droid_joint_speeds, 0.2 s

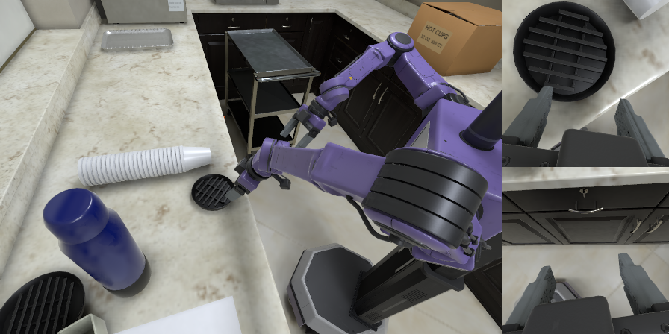R joints 113 43 71 122 72 55 -166, 469 -15 79, 34 46 -82, 81 -58 0, 77. L joints 152 33 18 121 -73 -37 79, 530 234 53, 47 -3 -88, 7 -99 7, 77. Torso joints 726. Camera 302 627 636, 29 -61 -74, -86 -50 7

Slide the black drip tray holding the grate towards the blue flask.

[0.00, 0.00, 0.00, 0.00, 0.01, 0.00, -0.01, 0.18, -0.06, -0.51, 0.07, -0.14, 0.32, -0.15, 0.80, 0.18, -0.002]
